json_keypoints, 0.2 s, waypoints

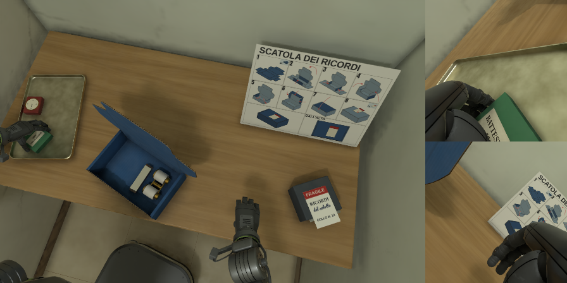R 492 -253 914, 19 7 -98, 92 34 21, 26, tips 12 20 105, 18 58 105, 3 59 105, -11 59 102, -23 61 92. L 435 501 796, 1 -4 -100, -98 18 -2, 81, tips 13 10 103, 18 -89 104, 3 -88 105, -10 -90 102, -23 -84 88. Base. Camera 384 -226 1769, 30 15 -94, 43 -90 -1
{"right": {"points": [469.0, -261.0, 1031.1, 471.2, -260.2, 909.0, 513.3, -244.8, 918.4], "thumb": [12.4, 20.1, 104.7], "index": [18.1, 58.5, 105.3], "middle": [3.5, 58.5, 105.2], "ring": [-10.7, 58.9, 102.1], "little": [-23.0, 60.5, 91.6]}, "left": {"points": [433.7, 505.9, 916.1, 385.4, 509.7, 795.4, 484.3, 491.3, 797.1], "thumb": [12.6, 10.1, 103.2], "index": [17.9, -89.5, 104.0], "middle": [3.2, -88.4, 104.6], "ring": [-10.3, -90.1, 101.9], "little": [-23.2, -84.3, 87.8]}, "base": [0.0, 0.0, 0.000]}

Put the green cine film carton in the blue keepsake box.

{"right": {"points": [469.2, -261.0, 1031.0, 471.4, -260.1, 908.9, 513.4, -244.8, 918.3], "thumb": [12.3, 20.2, 104.7], "middle": [3.5, 59.2, 104.6], "ring": [-10.6, 59.6, 101.6], "little": [-23.0, 60.7, 91.6]}, "left": {"points": [433.7, 505.9, 916.2, 385.3, 509.7, 795.4, 484.2, 491.3, 797.2], "thumb": [12.5, 8.2, 103.8], "index": [17.9, -85.5, 105.0], "middle": [3.2, -83.4, 105.6], "ring": [-10.3, -85.2, 101.9], "little": [-23.0, -84.1, 88.5]}, "base": [0.2, -0.1, 0.000]}
